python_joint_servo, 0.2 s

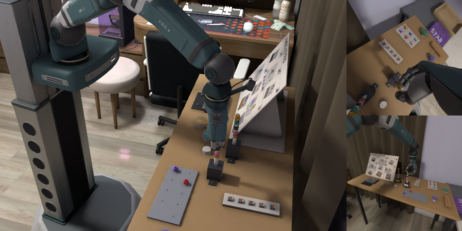R joints 15 49 70 62 61, 654 -126 168, -14 58 -80, 19 -78 -60, 21, tips 15 29 124, 24 65 125, 6 65 126. Torso joints 708. Camera 866 -936 828, -33 74 -58, 91 41 1
arm.servo_j([0.270, 0.850, 1.215, 1.078, 1.062])
arm.gripper.move(0.021)
arm.move_thumb(0.015, 0.029, 0.124)
arm.move_index(0.024, 0.065, 0.125)
arm.move_middle(0.006, 0.065, 0.126)
torso.move(0.708)

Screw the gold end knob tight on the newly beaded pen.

arm.servo_j([0.263, 0.899, 1.123, 1.120, 0.677])
arm.move_thumb(0.014, 0.028, 0.124)
arm.move_middle(0.007, 0.066, 0.126)
